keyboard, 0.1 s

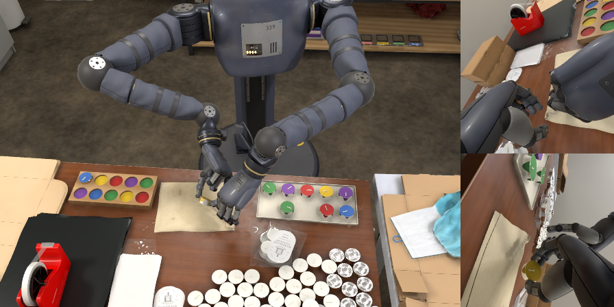R -114 975 693, -49 57 -67, 80 -1 -60, 32, tips 15 23 124, 24 70 125, 7 69 125, -10 42 58, -22 42 52. L -42 964 647, 1 100 1, 81 -1 59, 26, tips 15 -27 124, 21 -67 125, 4 -67 125, -13 -68 121, -28 -70 109. Base. Camera 1032, -4 76 65, 100 5 0

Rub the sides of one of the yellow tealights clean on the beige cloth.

R> a1 f1 k1 j1 x15 thumb 1 1 0 L> a7 f16
